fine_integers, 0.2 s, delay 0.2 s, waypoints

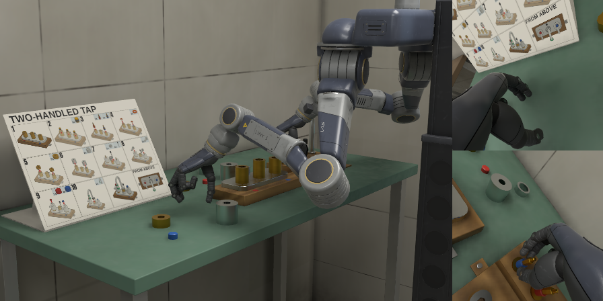R 482 -114 59, 0 0 -100, 90 43 0, 18, tips 15 31 125, 24 64 125, 7 63 126, -10 41 66, -21 39 60. L 389 401 46, 0 0 -100, -86 -51 0, 59, tips 15 -10 124, 24 -83 125, 7 -84 125, -10 -40 66, -22 -39 59. Base. Camera -679 1492 487, 65 -73 -20, -75 -66 0
48211,-11444,5892,16682,26575,-27,1760,1494,3079,12463,2405,6386,12529,672,6291,12558,-954,4065,6600,-2102,3873,5981,38916,40075,4616,27302,-15505,10,5857,1511,-996,12413,2374,-8323,12505,683,-8382,12533,-971,-4010,6574,-2150,-3938,5930,0,0,0

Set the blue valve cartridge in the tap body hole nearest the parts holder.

48163,-11405,5639,16717,26634,23,759,1494,3300,12379,2411,5610,12539,677,5883,12584,-957,4073,6547,-2079,3866,5984,38901,40156,4631,27252,-15597,-6,5849,1519,-1004,12415,2368,-8331,12489,680,-8387,12529,-972,-4014,6563,-2110,-3915,5936,15,9,-2
